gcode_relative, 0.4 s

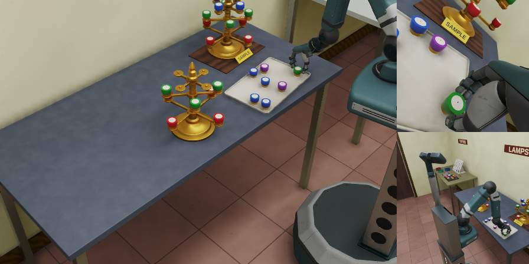R 457 -127 40, 0 0 -100, 94 -34 0, 39, tips 15 19 124, 24 73 126, 6 73 125. Base. Camera -246 1562 1240, 44 -61 -66, -81 -59 0

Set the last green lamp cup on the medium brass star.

G91 G1 X0.1 Y0.0 Z-2.3 A0.0 B0.0 C0.0 S16.2
M100 (thumb) 0.8 6.7 -1.7
M100 (index) -1.2 -5.7 -1.2
M100 (middle) 0.0 -2.6 -1.2
